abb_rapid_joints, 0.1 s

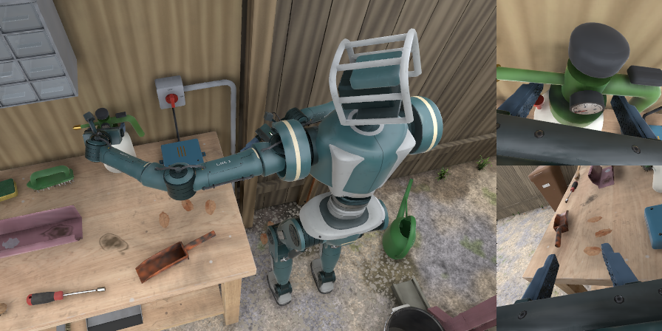R joints 57 -8 -85 107 -117 39 7, 165 294 184, -32 87 -37, 95 28 -16, 60. L joints 90 99 -98 54 -29 54 -74, 395 746 202, 85 -9 -51, -10 -99 0, 93. Torso joints 449. Camera -578 545 1260, 54 -18 -82, -27 -96 4
T_ROB_R: MoveAbsJ [56.8,-7.8,-84.6,106.8,-117.1,39.3,6.9], vmax, fine, tool0;
T_ROB_R: g_MoveTo 59.6;
T_ROB_L: MoveAbsJ [89.8,98.8,-98.1,53.8,-28.8,53.7,-74.1], vmax, fine, tool0;
T_ROB_L: g_MoveTo 92.6;
Set_torso [449.4];

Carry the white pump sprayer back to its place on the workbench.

T_ROB_R: MoveAbsJ [56.8,-7.8,-84.5,106.9,-117.2,39.3,6.9], vmax, fine, tool0;
T_ROB_L: MoveAbsJ [89.3,101.2,-95.3,55.0,-31.6,55.8,-72.5], vmax, fine, tool0;
